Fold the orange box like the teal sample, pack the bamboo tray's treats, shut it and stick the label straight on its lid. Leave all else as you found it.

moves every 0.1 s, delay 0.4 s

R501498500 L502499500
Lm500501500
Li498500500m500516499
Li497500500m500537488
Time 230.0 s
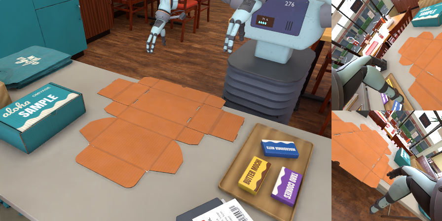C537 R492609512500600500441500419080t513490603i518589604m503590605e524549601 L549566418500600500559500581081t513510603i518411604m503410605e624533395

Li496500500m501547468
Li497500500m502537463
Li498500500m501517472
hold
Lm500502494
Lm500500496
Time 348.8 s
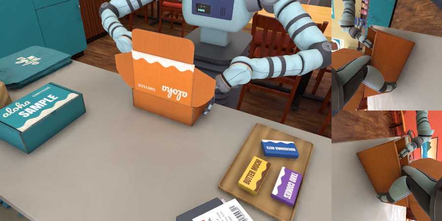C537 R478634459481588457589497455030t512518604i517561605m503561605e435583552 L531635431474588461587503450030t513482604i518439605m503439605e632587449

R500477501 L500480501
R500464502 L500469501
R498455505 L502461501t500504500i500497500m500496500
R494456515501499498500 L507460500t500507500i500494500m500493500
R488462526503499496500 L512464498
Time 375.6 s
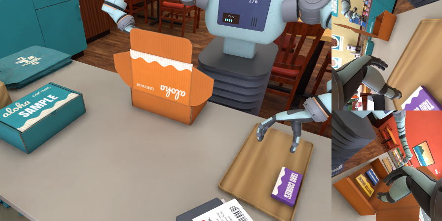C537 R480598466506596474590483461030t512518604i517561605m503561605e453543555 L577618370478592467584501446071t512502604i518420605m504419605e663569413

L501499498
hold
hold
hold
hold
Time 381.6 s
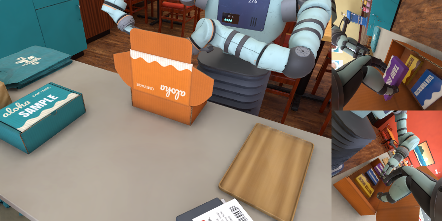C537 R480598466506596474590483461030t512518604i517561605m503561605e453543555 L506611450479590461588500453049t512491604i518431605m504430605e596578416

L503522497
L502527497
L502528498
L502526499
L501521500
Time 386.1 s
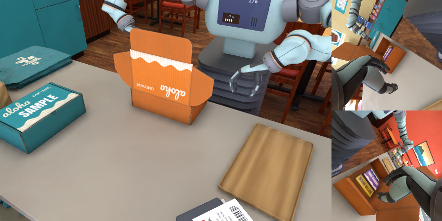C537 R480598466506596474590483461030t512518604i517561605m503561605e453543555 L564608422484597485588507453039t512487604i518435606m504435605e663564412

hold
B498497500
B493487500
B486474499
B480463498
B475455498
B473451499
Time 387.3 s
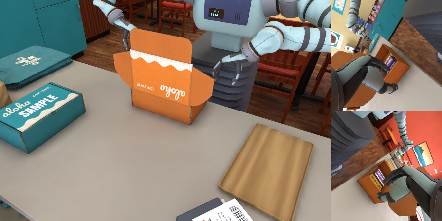C537 R466598487506596474590483460030t512518604i517561605m503561605e440543576 L550608442484598484587507452039t512487604i518435606m504435605e649564432

hold
hold
hold
hold
hold
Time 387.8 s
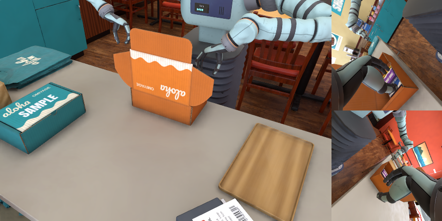C537 R455598503507596473590483460030t512518604i517561605m503561605e429544590 L539608458484598484587506452039t512487604i518435606m504435605e639564446

hold
hold
hold
hold
R504493491497505497500
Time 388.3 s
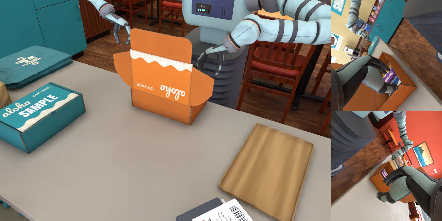C537 R456598502506596474590483460030t512518604i517561605m503561605e430543591 L540608457484598485587507452039t512487604i518435606m504435605e639564446

R507488481494511493500
R510482469491518490500
R513478460488523488500
R514476456487525486500
R514476458487524486500t500497500i500503500m500502500
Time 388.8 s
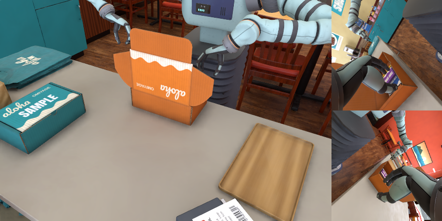C537 R457597500507596472588481457030t512518604i517561605m503561605e430544590 L540608457484598485587507452039t512487604i518435606m504435605e639564446

R511482471490516490500
R506488485494509494500
R503491491497506495500
R503492492498505496500
R504493490498505496500e500480486 Le499502500
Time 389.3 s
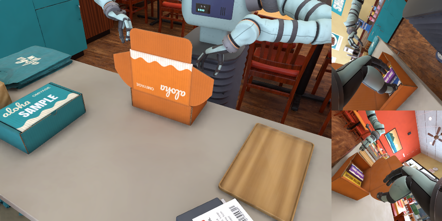C537 R463587478513586450558453433031t512518604i517561605m503561605e428548584 L540608457484598485587507452039t512487604i518435606m504435605e639564446

R504492491498505496500e502469483 Le499503500
R503491493498505496500e504469486
R502491493498505495500e504476486
R500489490501507489500e502488486
R499484484507509478500
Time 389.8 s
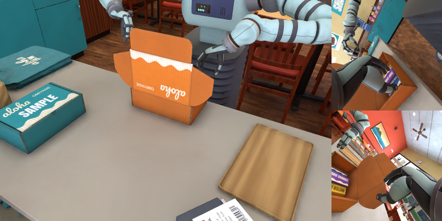C537 R465582471514581443543443430035t512516604i517563605m503563605e427542579 L540608457484598485587507452039t512487604i518435606m504435605e639564446

R498479481510509469500
R497477480510510466500
R497477481510510466500
R498477482509509468500
R498479485508509471500
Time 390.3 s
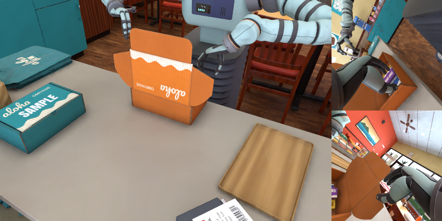C537 R466576464524578443521438424035t512515604i517563605m503563605e429531572 L540608457484598485587507452039t512487604i518435606m504435605e639564446

R498481486507508474500
R498484489506507478500
R499487491505505483500
R500491495503503489500
hold
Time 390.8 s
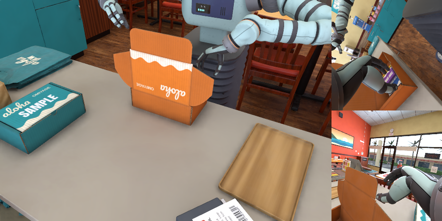C537 R466564454560562450472458414035t512515604i517563605m503563605e428532565 L540608457484598485587507452039t512487604i518435606m504435605e639564446

R501498501500501500500
hold
R501499501500500500500
hold
hold
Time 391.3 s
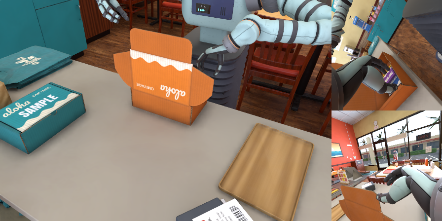C537 R465558449572548449456475414035t512515604i517563605m503563605e429531562 L540608457484598485587507452039t512487604i518435606m504435605e639564446

R505501498 L497501492
R509505496t500503500i500498500m500497500 L492503481
R514508493t500504500i500496500m500496500 L488505471
R518510491 L485507463500499500500
R519511490i500499500m500499500e506492477 L484510462
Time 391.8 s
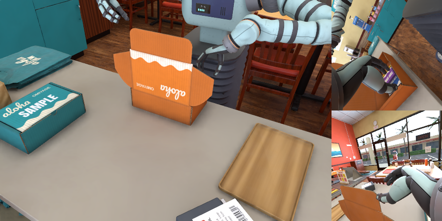C537 R465558449571548449455475414035t512515604i517563605m503563605e429531562 L540608457484598485587507452039t512487604i518435606m504435605e639564446

R518510491t501514497i500493499m500496499e506492479 L486513466t500497500i500503500m500503500
R517508493t500501500i500500501m500499500e505495482 L491519477t500496500m500501500
R515506494t501511498i500493499m500496499e505498482 L495524489t501484497i500511498m500505499
R513504496t500494502i500502501m500502501e504500485 L499523497t500499500i500502500m500501500
R509503497t500495501e503500489 L501518500t501488497i500509498m500505499
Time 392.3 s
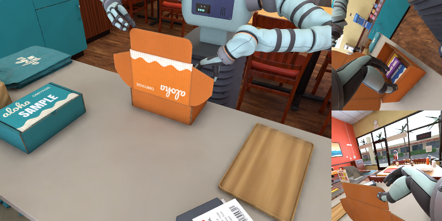C537 R473564445571548449455475414028t513519604i517560605m503559605e431528554 L533612440484598486588507452039t512487604i518435606m504435605e631568444

R505501499e502500493 L500509501t500505502i500497501m500501501
Re500501498 L500502501t500504501
R501499501
Rt500503500i500496500m500497500 Lt500499500i500503500m500503500
Rt500505500i500494500m500494500 Lt500495500i500506500m500506500
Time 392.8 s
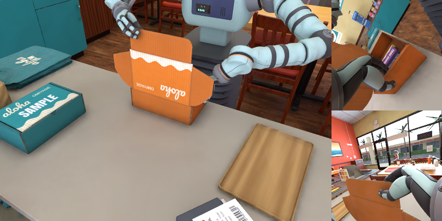C537 R480568441571548449456475414022t513523604i517557605m503558605e433526546 L531625433484598485588507452025t513478603i518442605m504439605e627576444

Rt500505500i500494500 Lt500495500
Rt500504500i500494500m500494500 Lt500496500i500506500m500505500
Rt500504500i500494500m500494500 Lt500496500i500506500m500506500
Rt500504500i500494500m500494500 Li500506500m500506500
Rt500504500i500493499m500494499 Lt500496500m500506500
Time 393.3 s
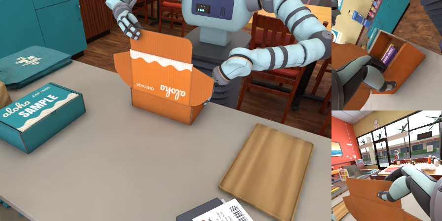C537 R480568441571548449455475414021t513522604i517556606m503557606e433526546 L531625433484598485588507452024t513479604i518443605m504442605e627576444

Rt500504500i500493499m500494499 Lt500496500i500500499m500506499
Rt500504500m500494500 Lt500496500
Rt500505500i500498500 Lt500499500i500500499m500501500
Rt501512495i499492496m501498498 Lt501487495i499510497m500505497
Rt503525488i499483491m501494495 Lt503474488i499519493m500510495
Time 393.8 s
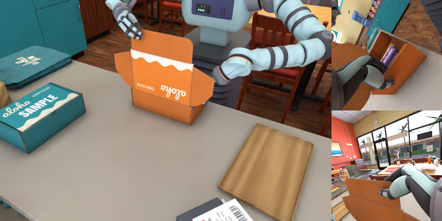C537 R480568441571548449455475414006t513528604i517547606m503548606e433526546 L531625433484598485588507452011t513473604i518450606m504450606e627576444

Rt505533480i498477486m501491493 Lt504466481i499523489m501513493
Rt504531481 Lt504468482i498521489m501513493
Rt504531482i499476486m500491495 Lt504468482i497521489m501513493
Li498522489
hold
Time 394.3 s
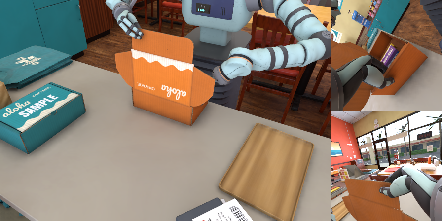C537 R480568441571548449456475414000t513533604i517544605m504542604e433526546 L531625433484598485588507452005t513470604i518453604m503452605e627576444

hold
hold
R501497502
hold
hold
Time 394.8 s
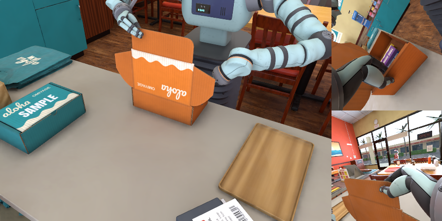C537 R480568441571548449455475414000t515533604i517543605m507542604e433526546 L531625433484598485588507453003t514470604i518454605m508453605e627576444

R500497501
hold
Lt505468481m496513493
hold
R502497503496500503500
R503498505488500507500
R504499507481500510500 Li498522488m502512494
R504500509476500513500
R505503512473500514500
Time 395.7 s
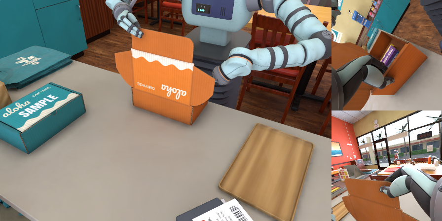C537 R480568441571548449456474414000t515533604i517543605m507542604e433526546 L531625433484598485588507452003t513469604i518454605m503453605e627576444

R507506514472499514500
R508509514472499515500 Lt505468482i498522487m498513493
R508514514473500515500t499530482i498474485m498493496
R506520511475500513500
R504524507477500512500t496527484i497472484
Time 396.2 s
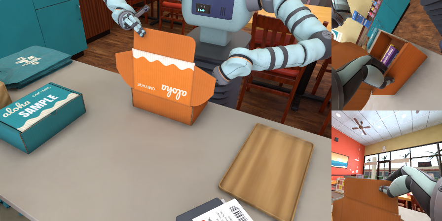C537 R482569445561538430466433434000t517534604i517544605m506540603e430536547 L531625433484598485588507452003t514469604i518454605m506453605e627576444

R502527503481500511500t498526483i498474485
R501527500484500509500
R500525498487500507500t499527483m497488493
R499521496491500505500i497475486m497487492
R499517496495499504500t502529482i498476487m498486492
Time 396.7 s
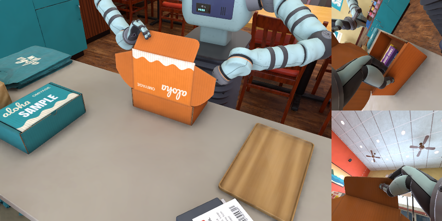C537 R485576451555514417487404475000t519538602i518546606m507544605e429556545 L531625433484598485588507452003t514469604i518454605m505453605e627577444

R498515496497500503500
R499508499500500501500t506530481i498478488m502483491
R502498504505500498500
R503489506509500496500
R503484507512500495500
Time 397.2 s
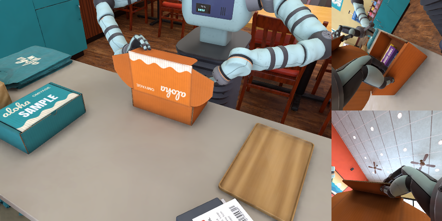C537 R485586449554502416497400495000t514535603i518544605m502548606e433569541 L531625433484598485588507452003t514469604i518454605m505453605e627577444

R503486505511500495500t502517492i499489495m501492496e494480507
Rt499500500i499500500m500502501e498488501
Rt499499500i500501500m500504501
R500500500501499500500t499498500i500501500
Rt499498500i500501499m499503500
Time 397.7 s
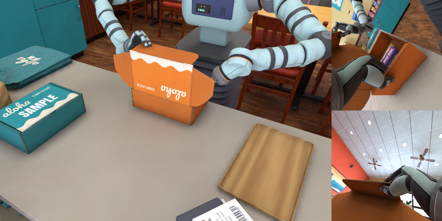C537 R486582452554508416492401485000t516535603i517544605m503545605e431566544 L531625433484598485588507452003t514469604i518454605m505453605e627577444

R501499501t499497500i500501499m499503500
Rt499491501i500509499m500508500
Rt499487501i501514499m500511500
Rt499489500i501514498m501508499
Rt499493500i501510498
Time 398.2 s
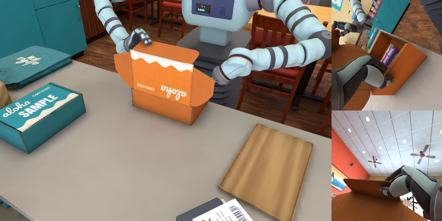C537 R486581452555510417491402482004t515532604i517548606m503550606e430563544 L531625433484598485588507452003t514469604i518454605m505453605e627576444

hold
Ri500499501
Ri500495502
hold
Ri500495500m500499500
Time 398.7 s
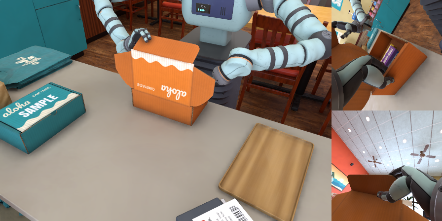C537 R486581452555510417491402482030t513520604i518565604m504561605e430563544 L531625433484598485588507452003t514469604i518454605m505453605e627576444

Ri499496500
Ri499496500
hold
Ri500496499 Lt504475488i498517491m499510495
Lt501491497i499506498m499503499
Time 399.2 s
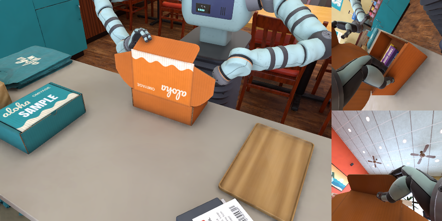C537 R486581452555510417491402482030t513519604i518562605m504560605e430563544 L531625433484598485588507452003t514469604i518454605m505453605e627576444

Lt500501500i500499500m500499500
Lt500501500i500499500m501499500
Lt500501500i500498500m501498500
Lt500502500i500498500m501498500
Lt500505500i500495500m501494500
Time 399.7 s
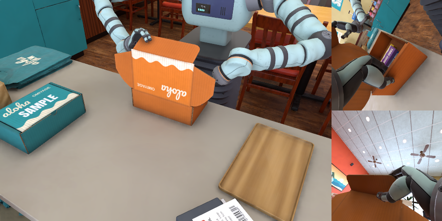C537 R486581452555510417491402482028t513519604i518560605m504560605e430563544 L531625433484598485588507452005t514470604i518453605m504453606e627576444

Lt500507500i500492500m499493500
Lt500505500i500494500
hold
R499499502t500497500i499502500m500503500 L501497501t499502500i499498500m499498499
R491499508 L501487503t499504500i499495500m499495499
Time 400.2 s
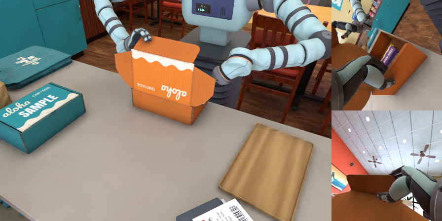C537 R486581452555510417491402482028t513519604i518559605m504560605e430563544 L531625433484598485588507452014t513475604i518449605m506448606e627576444

R481498515i499503500 L503476504500500501500t499502500i500497500m499497499
R469497524i500502500 L511466503497501505500t500505500i500494500m500494500
R460497529499500502500 L520460500494503511500i500496500
R461497524494499514500 L529463494489506521500
R466497516488499528500e498486512 L534470486485508529500
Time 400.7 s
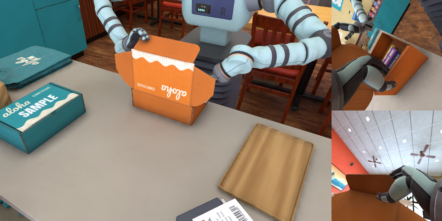C537 R483581454555511417491402481033t513517604i517562605m504562605e430562546 L531622433484598485588507453026t513480604i518441605m504441605e627575444

R470499509485499534500 L529477478482511530500
R473502503485498536500 L520484473481514529500
R478508498486498537500 L510489471481515527500
R484512495485499536500 L504491471481515525500
R490514492485499535500 L501493473482514522500e467538502
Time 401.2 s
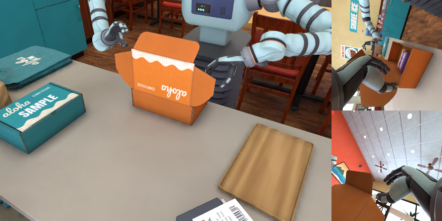C537 R463581465552515416519402494034t513516604i517563605m504563605e426555559 L543603429450581470576525440035t513484604i518437605m504436605e647572452

R494516491487499533500 L500494476484513520500e461532498
R496515491488499530500 L500496481488510516500e463522496
R496513492489499526500 L499497486491507512500e469513495
R497510494492499521500 L499497493495504506500e481506497
R498507496494500516500 Le493502499
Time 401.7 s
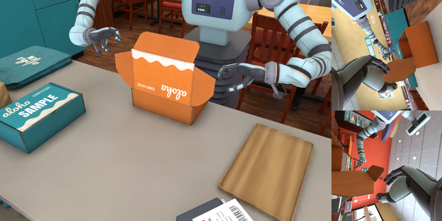C537 R453588462541521411576438520034t513516604i517563605m504563605e427553557 L546596414413537469542527413035t513484604i518437605m504436605e642593460

R499502498497500509500
R501499500
R501499501500500500500
hold
hold
